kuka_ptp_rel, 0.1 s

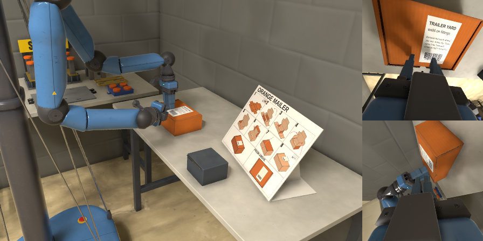R joints -4 -13 93 80 -41 12, 488 -41 140, 67 70 -25, -31 -4 -95, 10. L joints -13 21 76 6 -95 22, 554 79 105, 1 -11 -99, 13 -99 11, 42. Torso joints 786. Base. Camera 34 -1239 725, 36 82 -44, 92 -39 3

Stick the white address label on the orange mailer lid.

R: PTP_REL {A1 2.74, A2 0.15, A3 1.14, A4 -1.12, A5 -2.99, A6 1.12}
R: GRIP(50.2)
L: PTP_REL {A1 3.89, A2 -1.41, A3 2.37, A4 3.44, A5 -0.58, A6 -3.23}
L: GRIP(69.8)
